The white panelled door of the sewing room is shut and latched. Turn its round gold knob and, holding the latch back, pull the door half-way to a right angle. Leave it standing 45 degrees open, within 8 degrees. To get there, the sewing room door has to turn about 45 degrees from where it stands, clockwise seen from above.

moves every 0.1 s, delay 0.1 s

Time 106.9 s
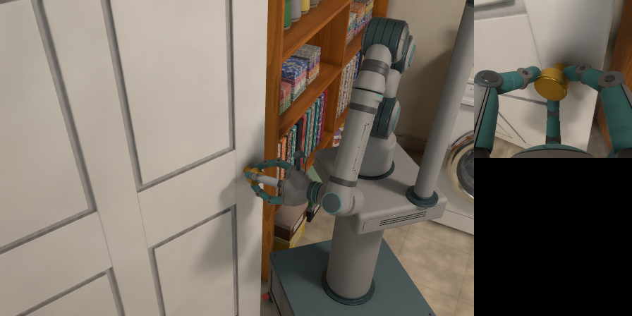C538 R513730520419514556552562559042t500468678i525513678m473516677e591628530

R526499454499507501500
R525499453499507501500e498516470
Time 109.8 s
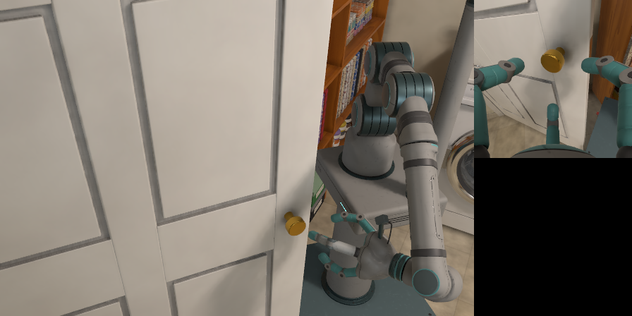C538 R554726455425519564558564550096t500442679i550529679m450529678e597646491

R515496490498496499500
R508497495
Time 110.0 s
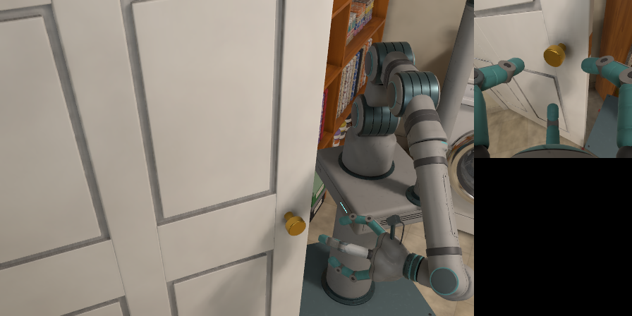C538 R558725452423520560557565551096t500442679i550529679m450529678e600645491

hold
R500500500
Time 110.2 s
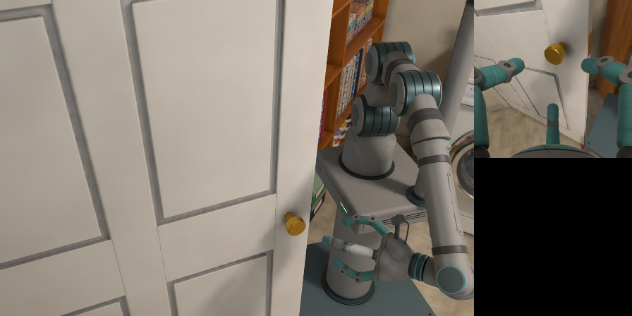C538 R560724451422521559556565551096t500442679i550529679m450529678e601645491

hold
hold
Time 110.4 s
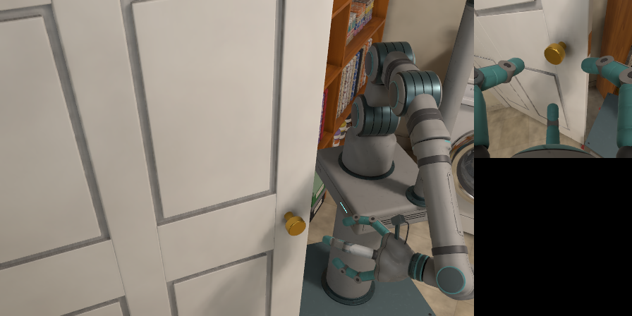C538 R560725451422521559557565551096t500442679i550529679m450529678e601645491

hold
hold
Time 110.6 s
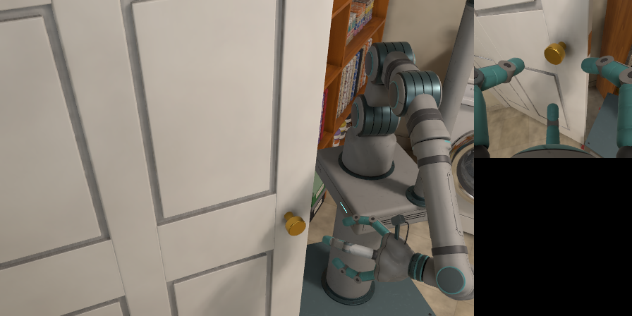C538 R560725451422521559557565551096t500442679i550529679m450529678e601645491

hold
hold
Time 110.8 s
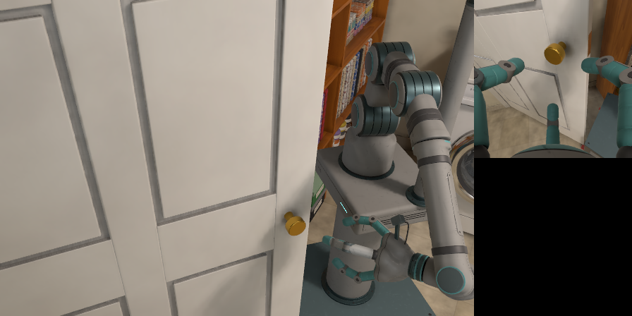C538 R560725451422521559557565551096t500442679i550529679m450529678e601645491

hold
hold
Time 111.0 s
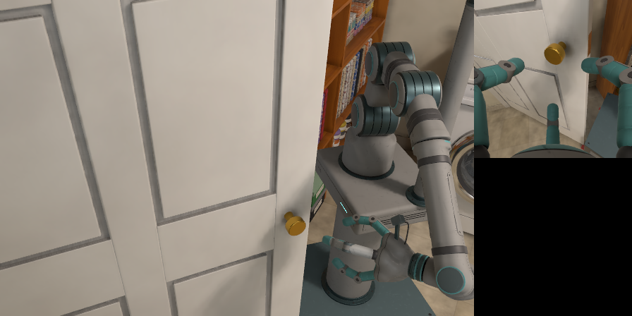C538 R560725451422521560557565551096t500442679i550529679m450529678e601645491

done
